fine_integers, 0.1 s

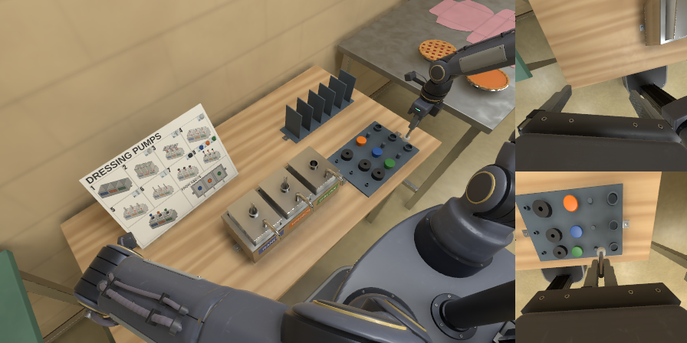R 351 -464 159, 0 0 -100, 0 -100 0, 9. L 358 446 304, 0 0 -100, -35 -94 0, 110. Base. Camera 157 346 906, 45 -32 -83, -64 -76 -5
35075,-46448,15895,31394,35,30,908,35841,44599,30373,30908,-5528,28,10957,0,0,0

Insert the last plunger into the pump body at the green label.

36772,-40804,18433,31431,44,-3,7,35876,44652,30340,30901,-5527,31,10957,-3,12,-7
